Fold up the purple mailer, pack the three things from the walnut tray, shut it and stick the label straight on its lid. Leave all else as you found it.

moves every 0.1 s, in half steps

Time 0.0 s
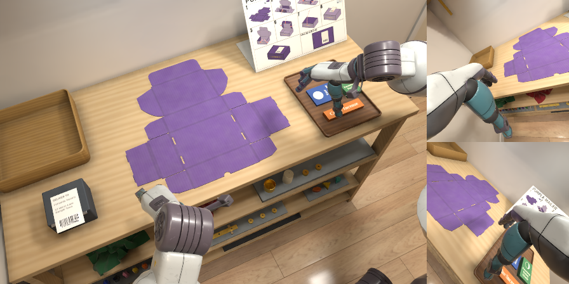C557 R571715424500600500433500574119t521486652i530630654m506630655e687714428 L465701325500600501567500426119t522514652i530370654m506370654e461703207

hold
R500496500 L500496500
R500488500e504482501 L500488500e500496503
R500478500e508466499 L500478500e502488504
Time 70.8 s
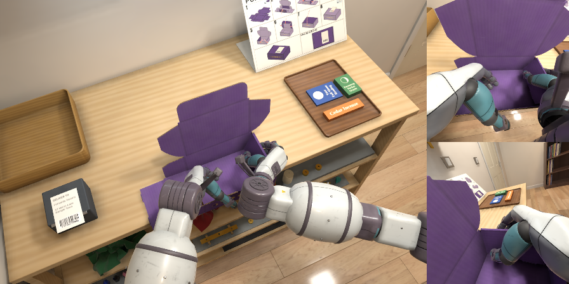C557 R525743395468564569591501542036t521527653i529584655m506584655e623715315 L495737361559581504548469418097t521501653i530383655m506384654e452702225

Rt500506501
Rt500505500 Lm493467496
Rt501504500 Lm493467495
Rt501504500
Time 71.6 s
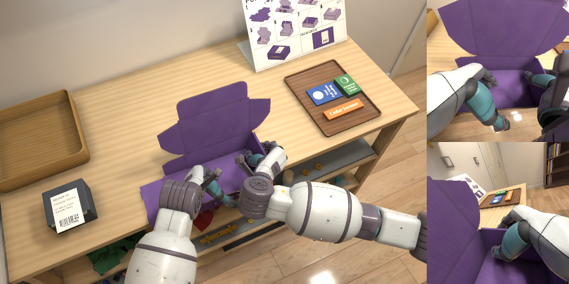C557 R525743395468565569591500541030t521533654i529583655m506584655e623715315 L495737361559581504548470417100t521501653i530383655m506379653e452702225

R496500502500504500500t500498499i501503500m500503500 Lm494475498
R491494498500508500500t500495500i501505500m500505500 Lm494476498
R488490496500510500500t501495500 Lm494477498
R488492496501510498500t501499500i500500499m500499500 Lm494478499
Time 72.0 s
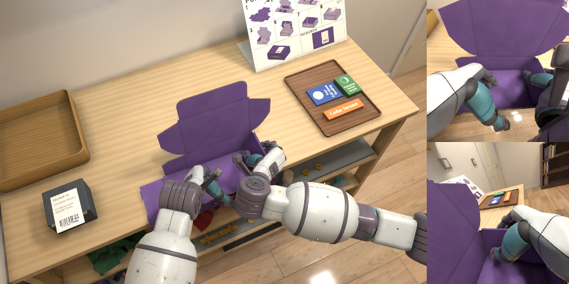C557 R524741394471564571593501538039t521529653i530587655m506588655e620715315 L495737361559581505548470417099t521501653i530383655m506379653e452702225

R494496498m500498500
R498502503t500501500i500497500 Lm493479499
R502504507i500497500m500497500 Lm493479499
R502504507t500507499m500498499 Lm493480499
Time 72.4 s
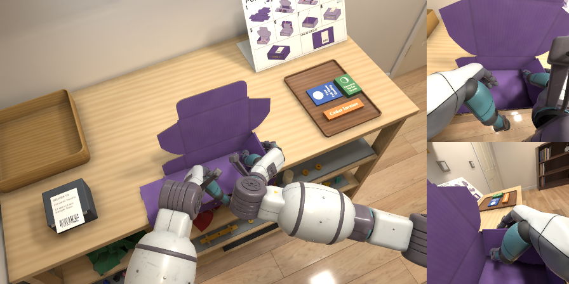C557 R524740394473564572594500535037t522528653i530585655m506585655e618715314 L495737362559581505548470417099t521501653i530383655m506380654e452702225

R502504507t501516497i499493498m500495498
Rt501521495i499491497m500495498 Lm493481499
R501504506t501523493i500488496m500494498
R502504504t501518494i500489497m500495499 Lm493481499
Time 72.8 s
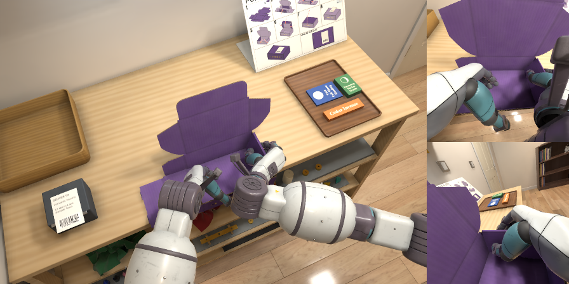C557 R525740394473564572594500535016t523543650i529578653m506580653e619715315 L494737362559581505548470417099t521501653i530383655m506381654e452702225

R502504504t501512497m500495499e505496506 Lm493482500
R502502504t501513496i500489497m500495499
R502502504t502516494i500488496m500495498
R502502504t502518494i500488496 Lm493482499
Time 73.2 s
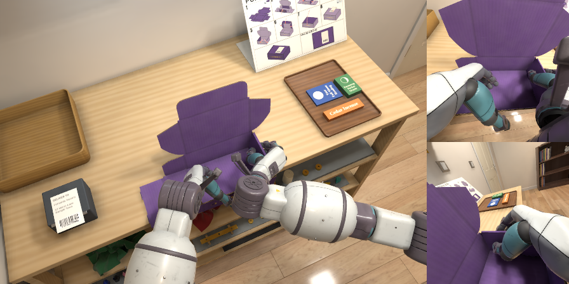C557 R525740395473564572594500535010t522544650i530575652m506576652e620714315 L494737362559581505548470417098t521501653i530383655m506381655e452702225

R504502505t502521493i499486496m500494499
Lm493483499
Rt503522492i500486495m500493498
Rt504524492i500485495m501493498
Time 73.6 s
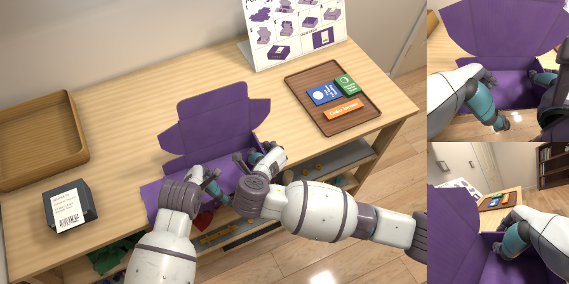C557 R526740395473564572594500535008t521545651i529573653m506574652e620715315 L494737362559581505548470417098t521501653i530383655m506381655e452702225

R499500504t504524491m501493498
R499498504 Lm493484499
R498496503i500485494m500493497
R498494503
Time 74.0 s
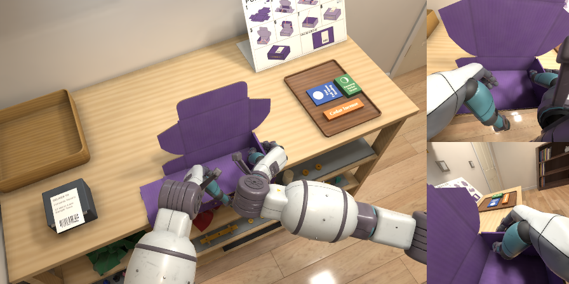C557 R526740395473564572594500535008t522545651i529573653m506573653e620715315 L494737362559581505548470417098t521501653i530383655m506382654e452702225

hold
R499496502t504526490i499483494m500491497 Lm492484500
hold
hold
Lm493485500
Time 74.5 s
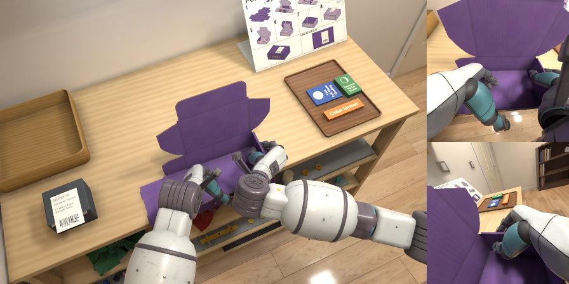C557 R526739395473564572594500535007t521545652i529572654m505573654e620714315 L494737362559581505548471417098t521501653i530383655m506382654e452702225

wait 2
Rt503515495i500491497m501495498
Rt500501500i500499500m500499500
Rt500499500i500501500m500501500
Lm493486500
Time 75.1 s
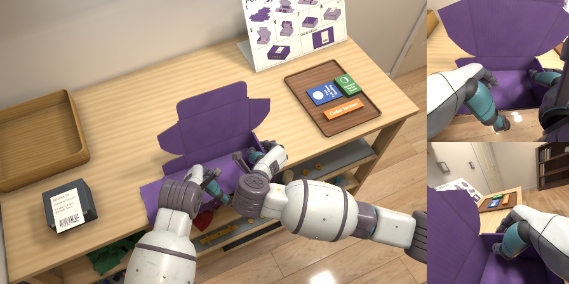C557 R526739395473564572594500535012t520541653i529574654m505574654e620714316 L494737362559581505548471417098t521501653i530383655m505382654e452702225

Rt501501499i500500499m500501499
Rt501501499i500500499
R496512502i500501499m500501499
R493524502m500501500
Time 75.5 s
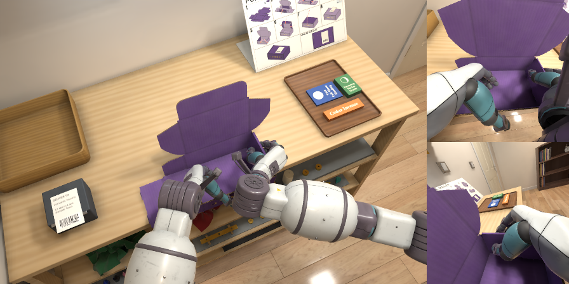C557 R525739395473564572594500535015t521540652i529576653m505576653e620714315 L494737362559581505548471417098t521501653i530383655m505382654e452702225

R493530502t501502500i501501500 Lm494487501
R496522505t501513497i501492498m501496499
R499508504t502524492i500484495m501491497
R501504506t502526490i500482494m501489496 Lm494488501
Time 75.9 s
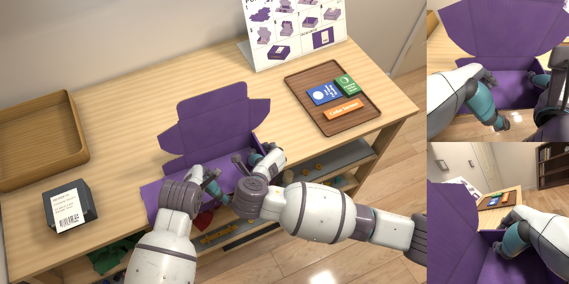C557 R525742395473564572594500535004t522548651i530573653m506574653e620715314 L494737362558581505548471417098t521501653i530383655m506382655e452702225

R499500504i499483494m501490496 Lm494488500
R498496503t502520492
R496494502
R496490502t503521492i500484494m500491497
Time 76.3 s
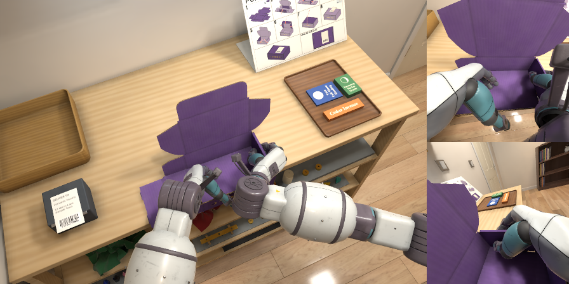C557 R526742395473564572594500535004t521548651i529572653m507573653e620715314 L494737362558581505548471417098t521501653i530383655m506383654e452702225

R494490501t504522492
hold
hold
Rt504522491i500483494m500490496 Lm494488501
hold
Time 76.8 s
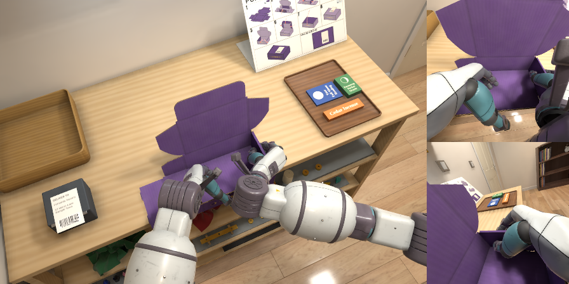C557 R525741395473564572594500535004t521548651i529572653m506573654e619715315 L494737362558581505548471417098t521501653i530383655m506383654e452702225

hold
hold
R497510500t504521492e500498503
R497520500t504518493i500486494m501491496
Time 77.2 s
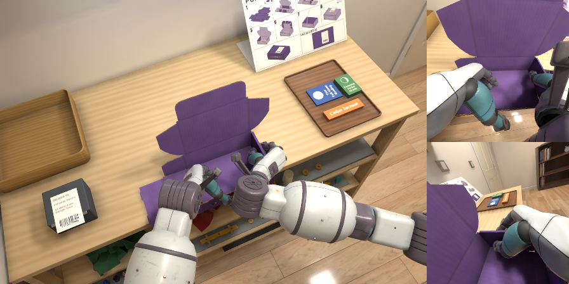C557 R525742395473564572594500535004t521548651i529571654m505572654e620715315 L494737362558581505548471417098t521501653i530383655m506382654e452702225

R497528500t503516494i500487495m501492497
R497530500497500500500t503515495i500488495m501493497
R497532500t502513495i500489496
R496530502t501514495i500490497m500495498 Lm495491501
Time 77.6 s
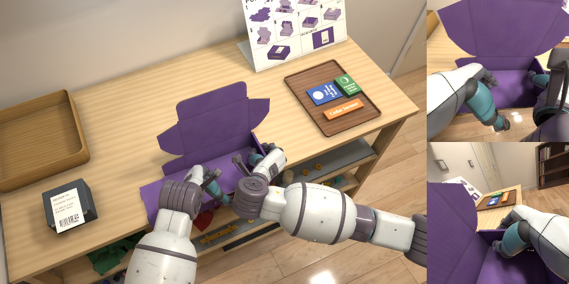C557 R525743395473564572594500535004t524548651i530572654m506573654e619715314 L494737362558581505548471417099t521501653i530383655m506380655e452702225

hold
Rt499513495i499491496 Lm495492501
hold
Rt499512496 Lm494492501
Ri500490497 L500524500t500502500i500498500m494491500
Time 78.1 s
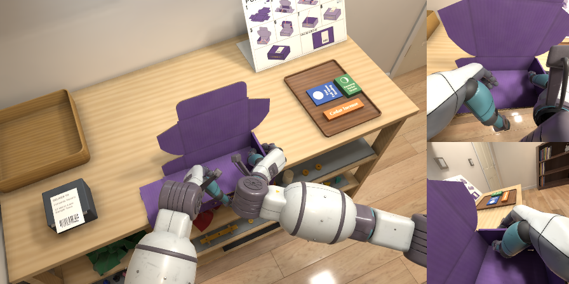C557 R525743395473565571594500535004t525548651i529573653m506573654e619715314 L494737362558581505548471417098t521501653i530383655m506381655e452702225

L496500495
L492472491491504496500m494491500
L482450491499522504500
L480440497510546513500m501502500
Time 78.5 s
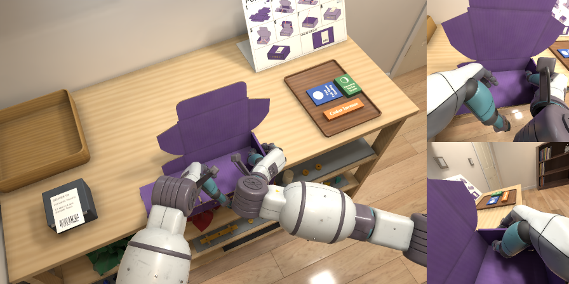C557 R525743395473566571594500535004t524548651i530572654m506573654e619715314 L492730359556583499540472413106t521503653i530382655m500372655e449700225

L482448504517558518500m505507500
L491454516520560520500m505508500
L503464527520560520500m503506500
L514474535520560520500
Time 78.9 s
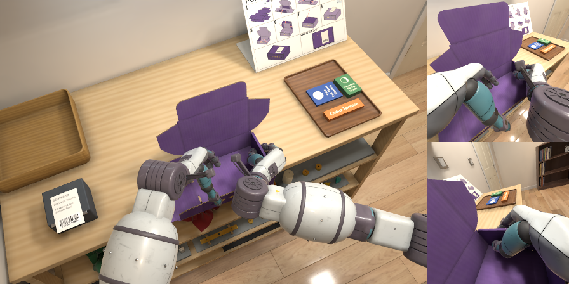C557 R525743395473566571594500535004t524548651i530572654m506573654e619715314 L491721362541591491501489401102t521503653i530382655m505380655e445692230

L519482542520560520500
L524484545522560521500
L526488549522560521500
L527494550519560522500
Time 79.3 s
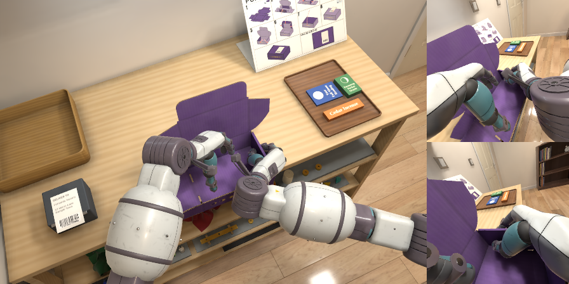C557 R525743395473566571594500535004t524548651i530572654m506573654e619715314 L496717371522597492460501408102t521503653i530382655m505381655e446688243

L528500553519560522500
L532504554522558521500
L534510555522558521500
L537514555520560520500
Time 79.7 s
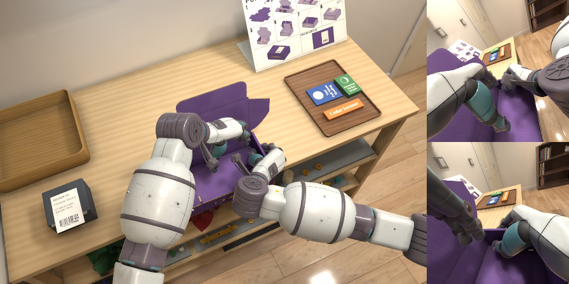C557 R525743395473566571594500535004t524548651i530572654m506573654e619715314 L502718382504600502425504434101t521503653i530382655m505381655e452685258

L539516559519560522500
L538516556520556520500
L524510538513536512500
hold
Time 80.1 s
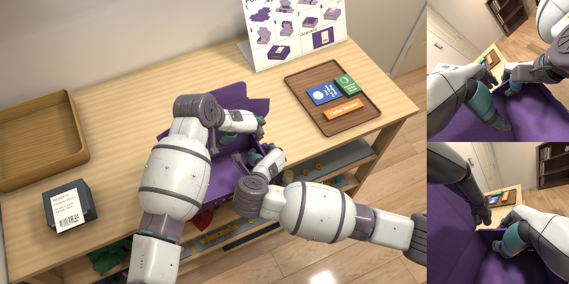C557 R525743395473566571594500535004t524548651i530572654m506573654e619715314 L508719392495599513408501462101t521503653i530382655m505381655e460682271

hold
hold
hold
hold
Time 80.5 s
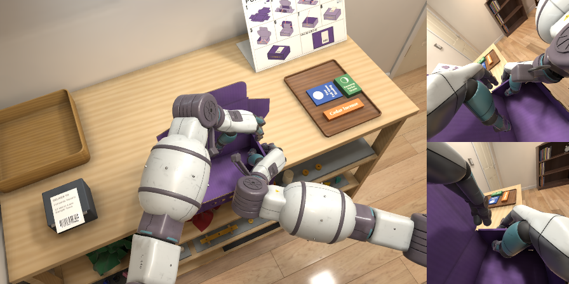C557 R525744395473566571594500535004t524548651i530572654m506573654e619715314 L508719391495599513408501461101t521503653i530382655m505381655e460682271

L499508502
L499510502
hold
hold
L499506502
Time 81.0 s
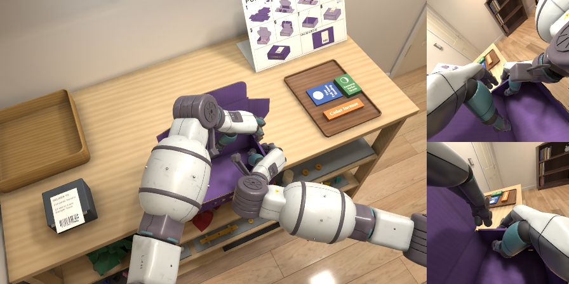C557 R525744395473566571594500535004t524548651i530572654m506573654e619715314 L508720391495599513408501461101t521503653i530382655m505381655e460682271

L500516500
L500526500500498500500
L500530500e499504494
L499526502e498502496
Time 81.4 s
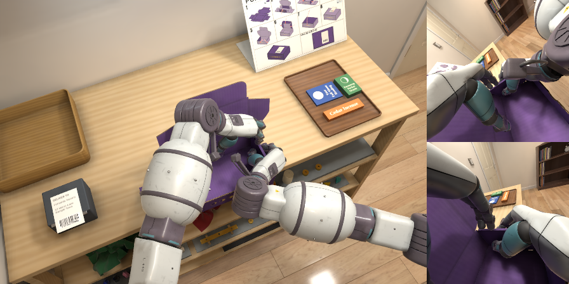C557 R525744395473566571594500535004t524548651i530572654m506573654e619715314 L509723391495599513408501460101t521503653i530382655m505381655e460683270

L498522503
L499526502
L498524503499500502500
L498522503
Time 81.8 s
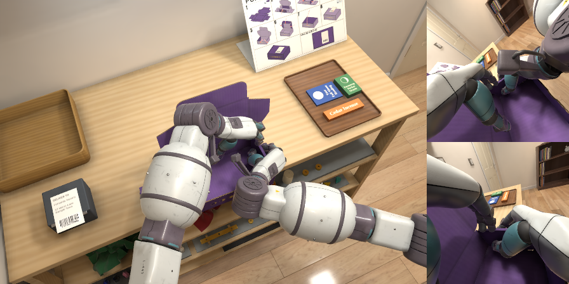C557 R525744395473566571594500535004t524548651i530572654m506573654e619715314 L508725391497599514408502460101t521503653i529380654m505383654e460684269

Li501501500m501498500
hold
Li501502500
Lm501497500
Li501502501
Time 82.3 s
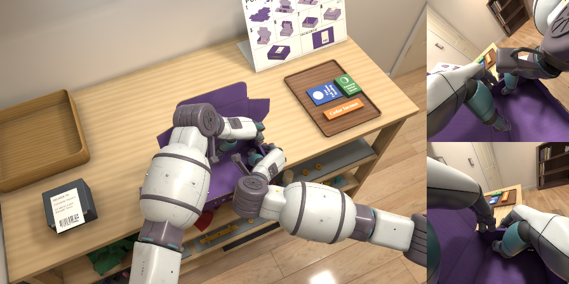C557 R525744395473566571594500535004t524548652i530572654m506573654e619715314 L508726391497599515408503460101t521503653i529380654m506383654e460684269

L498522503494502505500
L498524503492502504500i501503501m501496500
L498528503489500504500
L498530503488500503500
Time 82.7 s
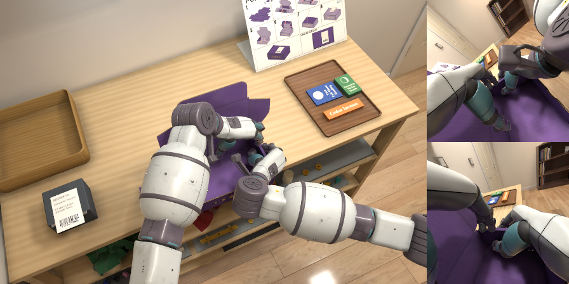C557 R525744395473566571594500535004t524548652i530572654m506573654e619715314 L508726391499599513408504460102t521503653i529380654m506382654e461684270

L496530502m501496501
Li501504501
hold
Li501505502
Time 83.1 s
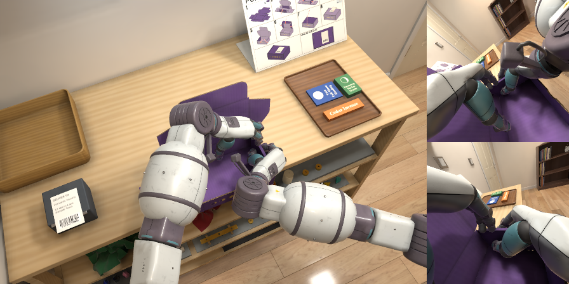C557 R525744395473566570594500535004t524548652i530572654m506573654e619715314 L508726391501599511408505460102t521503653i530379654m506382654e461684270

Li501506502m500495501
hold
Li502507501
R498520503 Lm500495501
R496512505
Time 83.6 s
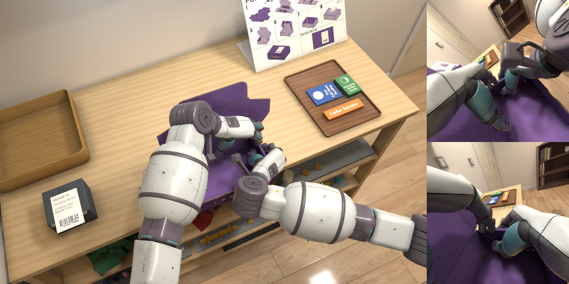C557 R525744395473566570594500535004t524548652i530572654m506573654e619715314 L508726391501599511408505460102t521503653i530380655m506382654e461684270

R494506508t499509497i499493498m500496499 Li502507501
R494504508t500503499i500498499m500499499 L499530502i501508501
Rt501500500i501500500m500501500 Lm499493501
Rt501499500i501500500
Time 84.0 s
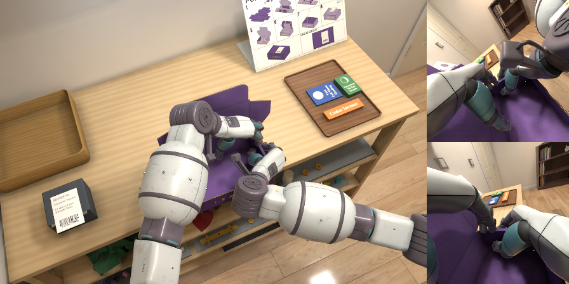C557 R525743395473565571594500535007t523547652i531574654m506575654e619715314 L508726391501599511408505460101t521503653i530380654m506383655e461684270

Ri500501500
R498508503t501499500m500501500
Rt501497500i500502500m500503500 Li501508501m499492500
Rt500493501i500505500m500505500 Li501509501m499491500
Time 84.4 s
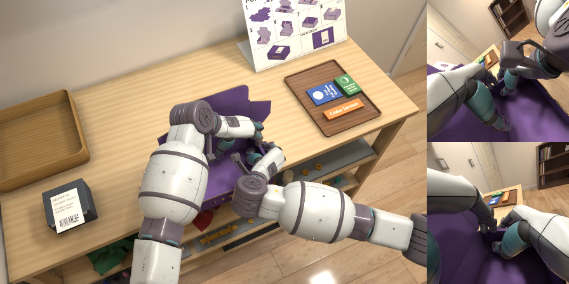C557 R525743395473565571594500535011t524545652i530576654m506577654e619715314 L508726391501599511408505461101t521503653i530380654m506383654e461684270

Rt498492501i499506500m500505500
Rt498493501m500503500 Lm498491501
Rt498495501i500501500
Ri500499500m500499500 Li500510502m498490501
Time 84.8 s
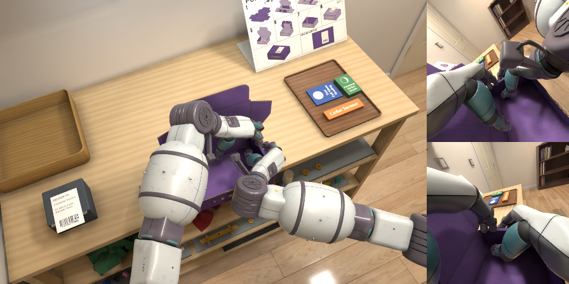C557 R525743395473565571594500535024t522537653i530581654m506581654e619715314 L508726391501599511408505461102t521503653i530379654m506382654e461684270

Li500511502
Lm498490500
Li501512502
Rt500502500m500499500 L499526502t500499500i500507501m499497500
Rm501500500 L502510501496502512500i500504501m500499500
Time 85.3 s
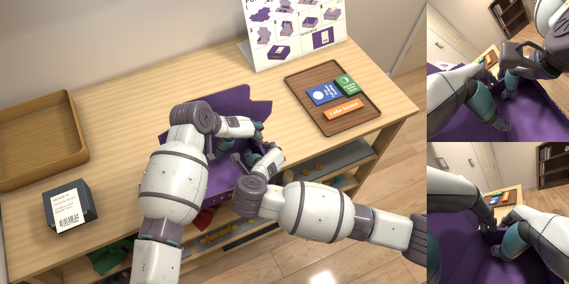C557 R525743395473565571594500535023t522536653i530580654m506580654e619715314 L508726391501599511408505461102t521503653i530379654m506382655e461684270

R499504504t500506499i500498500m500499500 L504492501499502512500t500494501i500507501m500502500
R499502504502502501500t499502500i500500501m500499500 L507476500502502511500t501488502i500510502m500504500
Rt499504500i500497500m500495500 L502464497503504510500t501488501i500509501
R502500501t500503500i500495500 L470470483502506507500i500506500m500504500
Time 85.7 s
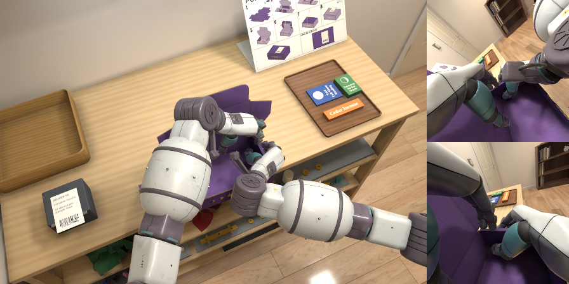C557 R524743396474565571594501534018t521540653i530579655m506578654e618715314 L509721391496599513407501462086t522493655i529388656m506385655e460682271

Rt500504500i500494500m500495500 L434486468500506503500t500496500
Rt500504500i500495500m500495500 L413498460498508499500t499508499i500496499m500503500
Rt500504500i500495500m500495500 L408498459498508499500t499505499i500499500m500505500
R500504497500498500500t500504500i500494500m500501500 L410498460497508500500i500502500m500505500
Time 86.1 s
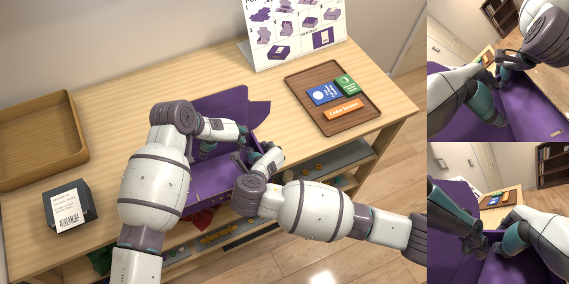C557 R524743396474565572594501534008t521544653i530573655m506573655e619715314 L493719384495599514406500467086t522495654i529388655m506389655e452680263

R501504496500496500500t500501500i500498500m500499500 L413498460499506502500t500496499i500506500m500505500e463482463
R502504494500494500500t501508497i500495498m500497498 L415498460499506502500t500493500i500508500m500505500e465482464
R502504494500494500500t501515495i500491496m500494498 L416496462499506502500t500491500i500503500m500505500e468482469
R501504496500494500500t502519493i500488495m500493497 L443500475497504500500t500497500i500503500m500505500
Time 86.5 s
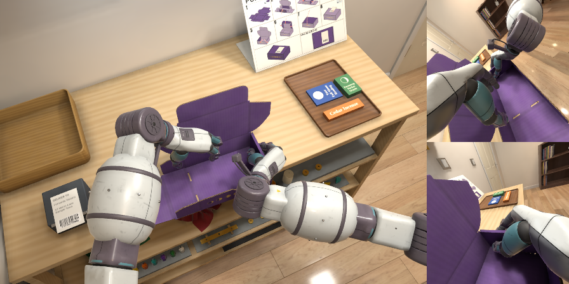C557 R525743395471564571593501538005t522546653i530571655m506571654e621715314 L475717376495599514404499472073t521489654i529396655m506395655e445677255

R500502497 L474502491t500498500i500504500m500505500
R500502497500496500500e508496506 Lt500498500i500503500
Rt501518494 Lt500497500i500504500
L503502500
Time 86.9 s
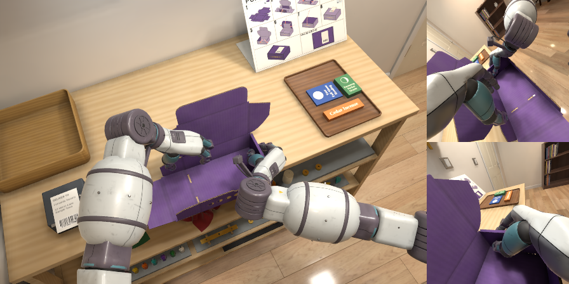C557 R524743395469564570592500540004t522546653i530571654m506571654e622715315 L472717375495599513404499472066t521486654i529399655m506400655e444676255

Lt500497499i500503499m500502499
Lt500500499i501500500m500500499
Lt500499500m500499500
R503502500 L501502498m500499500
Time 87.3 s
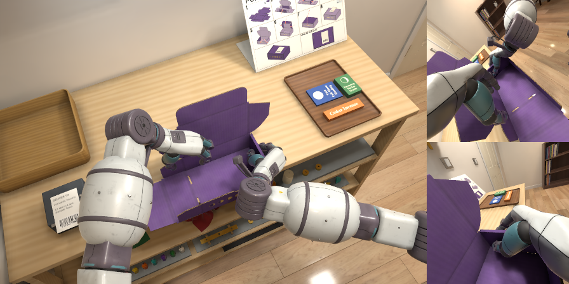C557 R524743395469564570592501540004t522546653i530571654m506571654e622715315 L472717375495599513404499472063t522484653i530400655m506400654e444676255

R504500495 L502500497m500500501
hold
hold
hold
